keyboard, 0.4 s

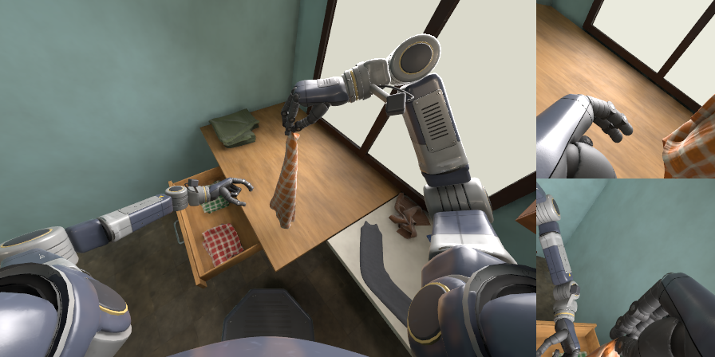R 52 260 350, -42 91 4, -90 -42 8, 0, tips 12 42 124, 22 49 125, 4 47 125, -13 47 122, -27 49 109. L -83 576 367, 89 37 -27, -29 0 -96, 56, tips 15 -11 124, 23 -82 125, 6 -83 126, -10 -40 66, -21 -39 60. Base. Head 0 52. Camera 1507, 0 79 61, 100 0 0

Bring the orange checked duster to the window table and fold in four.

R> a3 s3 q4 L> d2 e2 x18 thumb 0 -8 0 index 0 11 0 middle 0 12 0
